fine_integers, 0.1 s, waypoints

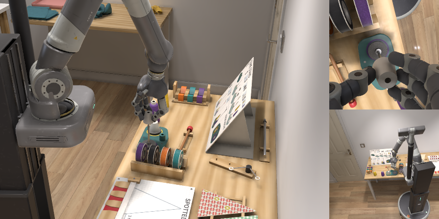R 352 248 170, -13 9 -99, -84 52 16, 29, tips 0 -25 175, 30 15 176, 0 28 179, -30 18 176. Base. Camera 416 -1146 1010, 0 86 -51, 100 1 1
35163,24770,16953,14816,-26763,-2134,2945,0,-2480,17536,3034,1485,17645,0,2795,17915,-3034,1793,17646,0,0,0

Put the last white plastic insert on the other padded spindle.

35187,24685,16741,14815,-26771,-2136,1508,0,-1697,17253,3034,1657,17649,0,1395,17515,-3034,1821,17658,-6,0,4
